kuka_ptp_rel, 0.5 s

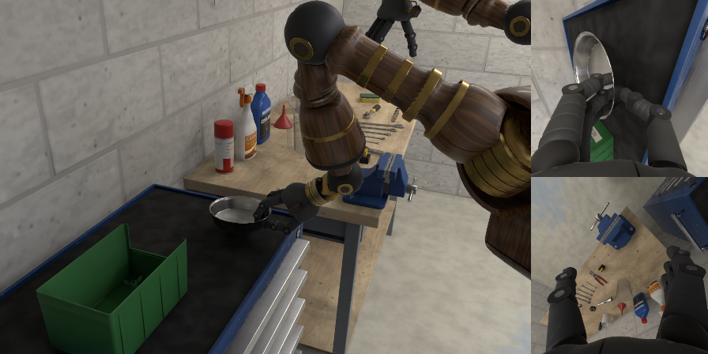R joints 111 -22 6 8 -115 -66, 667 26 389, 0 0 -100, 0 100 0, 126, tips 0 -75 145, 23 74 147, 0 74 147, -23 74 147. L joints -49 140 132 -154 64 -26, 494 457 53, 56 51 -65, -49 -44 -76, 0, tips 0 8 144, 23 -12 146, 0 -6 147, -23 -12 147. Torso joints 806. Camera -407 861 639, 83 -36 -43, -40 -92 2

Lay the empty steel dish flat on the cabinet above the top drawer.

R: PTP_REL {A1 -0.36, A2 -0.06, A3 0.70, A4 -0.12, A5 -0.36, A6 0.09}
L: PTP_REL {A1 1.19, A2 -2.00, A3 -3.21, A4 5.50, A5 -9.36, A6 -6.54}
L: SET_ring({ring_x 0.0, ring_y 1.2, ring_z -0.6})
